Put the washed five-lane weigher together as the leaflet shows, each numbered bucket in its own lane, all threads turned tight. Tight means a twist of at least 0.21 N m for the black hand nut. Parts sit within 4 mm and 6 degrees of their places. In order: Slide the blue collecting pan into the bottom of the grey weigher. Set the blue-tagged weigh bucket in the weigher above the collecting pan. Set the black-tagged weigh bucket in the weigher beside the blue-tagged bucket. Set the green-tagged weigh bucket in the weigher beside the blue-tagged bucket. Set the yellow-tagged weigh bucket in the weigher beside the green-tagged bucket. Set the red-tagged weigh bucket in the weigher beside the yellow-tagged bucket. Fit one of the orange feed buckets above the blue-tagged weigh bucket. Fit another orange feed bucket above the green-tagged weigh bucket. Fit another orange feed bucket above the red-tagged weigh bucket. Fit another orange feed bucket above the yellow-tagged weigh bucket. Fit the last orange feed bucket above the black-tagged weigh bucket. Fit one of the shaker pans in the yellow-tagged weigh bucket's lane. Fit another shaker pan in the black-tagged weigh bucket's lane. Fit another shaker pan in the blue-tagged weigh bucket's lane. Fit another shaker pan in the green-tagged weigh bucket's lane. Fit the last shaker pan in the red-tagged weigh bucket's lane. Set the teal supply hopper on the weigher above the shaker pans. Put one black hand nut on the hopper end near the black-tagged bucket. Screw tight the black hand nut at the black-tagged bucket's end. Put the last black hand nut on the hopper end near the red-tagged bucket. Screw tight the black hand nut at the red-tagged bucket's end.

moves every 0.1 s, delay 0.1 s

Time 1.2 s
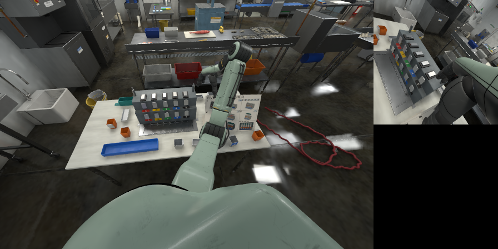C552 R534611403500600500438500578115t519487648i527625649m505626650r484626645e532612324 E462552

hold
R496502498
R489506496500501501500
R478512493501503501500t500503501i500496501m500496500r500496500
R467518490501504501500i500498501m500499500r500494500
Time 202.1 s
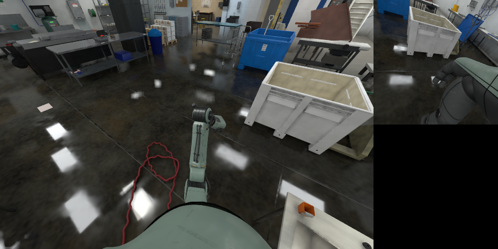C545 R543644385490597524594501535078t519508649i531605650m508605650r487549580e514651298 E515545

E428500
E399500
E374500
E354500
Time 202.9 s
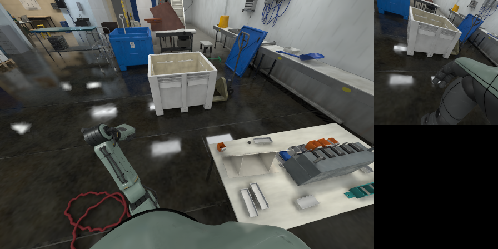C545 R404644354475597506528501596078t519508649i531605650m508605650r487549580e457651278 E462545

E373500
E399500
E430500
E461500
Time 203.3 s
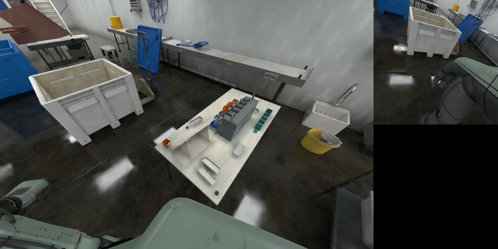C545 R352644276476597492470501595078t519508649i531605650m508605650r487549580e438651243 E428545

hold
hold
hold
hold
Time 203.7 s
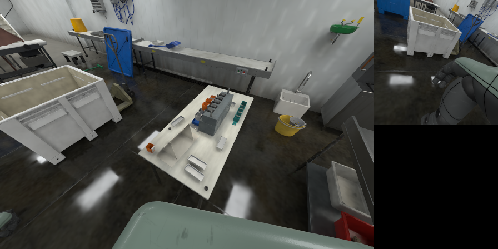C545 R347644256477597488457501590078t519508649i531605650m508605650r487549580e437651234 E420545

hold
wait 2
B504500498
B509500496
B514500494
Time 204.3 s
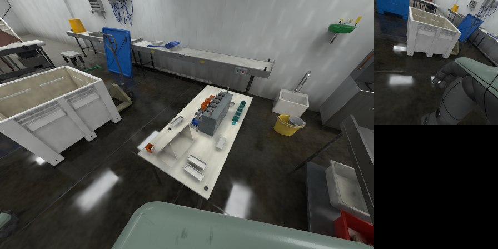C545 R347644255477597488457501590078t519508649i531605650m508605650r487549580e437651234 E420545

B520500492
B525500489
B530500487
B535500484
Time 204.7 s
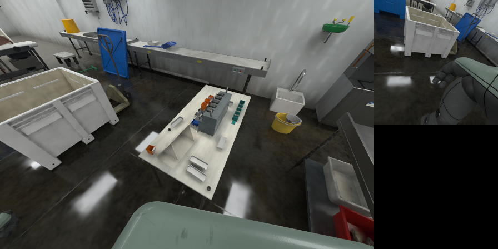C545 R347644255477597488457501590078t519508649i531605650m508605650r487549580e438651234 E420545

B540500481
B543499478
B547499476
B551499475
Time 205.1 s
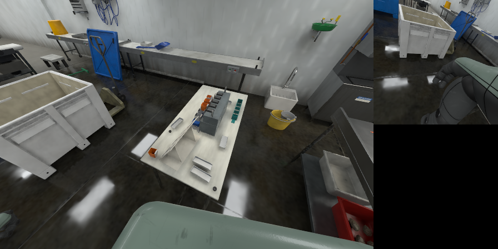C545 R347644255477597488457501590078t519508649i531605650m508605650r487549580e439651233 E420545

R500500501 B555499473
B557499471
B560498469
B562498467
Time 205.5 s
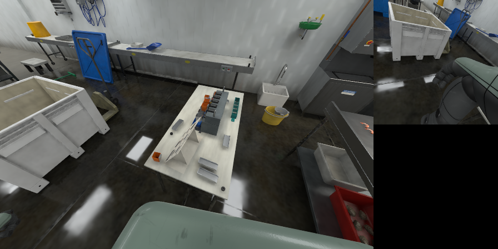C545 R347644255477597488457501590078t519508649i531605650m508605650r487549580e440651233 E420545

B563498469
B564498469
B565498467
B565498467
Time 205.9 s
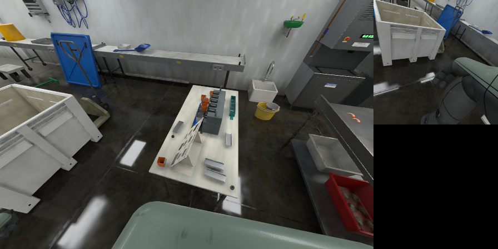C545 R347644256477597488457501590078t519508649i531605650m508605650r487549580e437651235 E420545

B565498467
R500500501 B564498468
B563498468
B561498469
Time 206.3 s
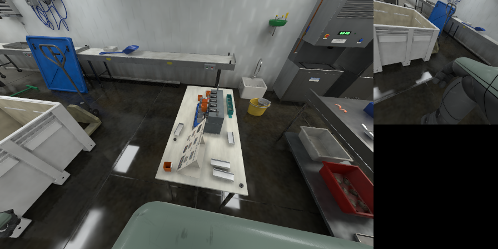C545 R347644256477597488457501590078t519508649i531605650m508605650r487549580e441651233 E420545

B559498471
B556498472
B553499474
B550499476
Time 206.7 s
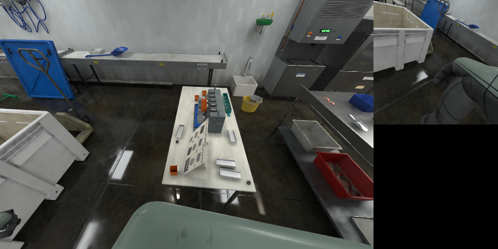C545 R347644256477597488457501590078t519508649i531605650m508605650r487549580e440651233 E420545

B547499476
B542499478
B538499481
B533499484
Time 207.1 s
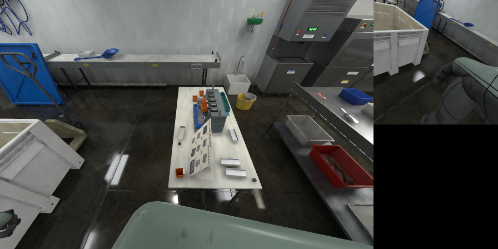C545 R347644255477597488457501590078t519508649i531605650m508605650r487549580e440651233 E420545

R501499499 B528499486
B523499489
B518500492
B513500494
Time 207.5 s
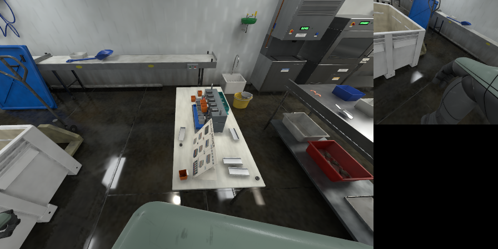C545 R347644255477597488457501590078t519508649i531605650m508605650r487549580e438651234 E420545

B507500495
B503500496
B504500495
B509500491
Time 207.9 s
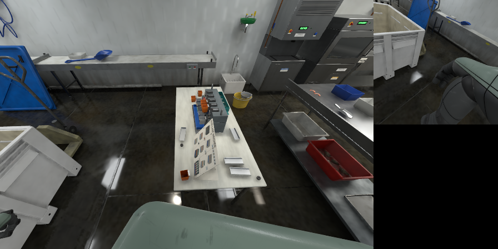C545 R347644255477597488457501590078t519508649i531605650m508605650r487549580e437651234 E420545

R499501500 B514499487
B520499484
B525499482
B530499480
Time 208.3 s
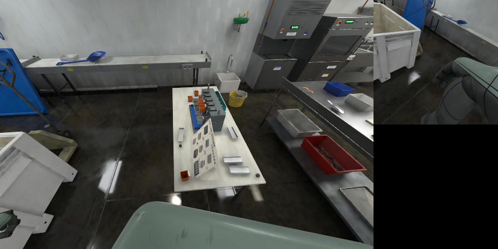C545 R347644255477597488457501590078t519508649i531605650m508605650r487549580e438651233 E420545

R500500501 B535499476
B540499471
B544499467
B548498463
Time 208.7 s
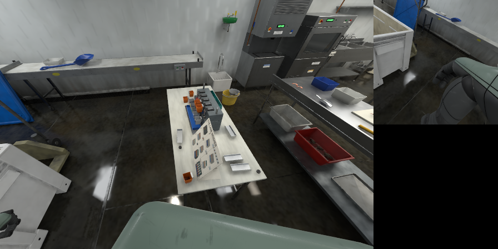C545 R347644255477597488457501590078t519508649i531605650m508605650r487549580e439651233 E420545

B551498459
R500500501 B554498458
B557498456
R500500501 B560497453
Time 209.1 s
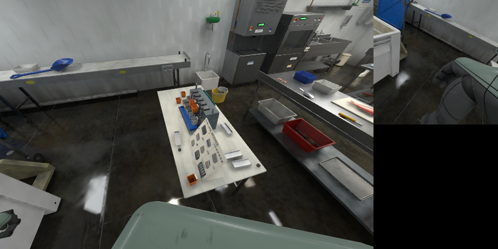C545 R347644255477597488457501590078t519508649i531605650m508605650r487549580e440651233 E420545

B562497451
B563497451
B564497450
B565497450
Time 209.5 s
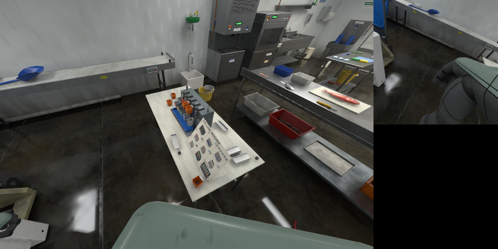C545 R347644256477597488457501590078t519508649i531605650m508605650r487549580e441651232 E420545

B565497449
B565497449
B564497450
B563497451
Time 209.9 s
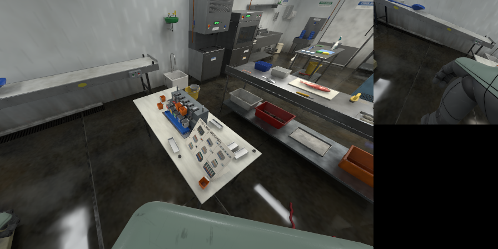C545 R347644256477597488457501590078t519508649i531605650m508605650r487549580e441651233 E420545

B561497452
B559497454
B557497456
B554497459
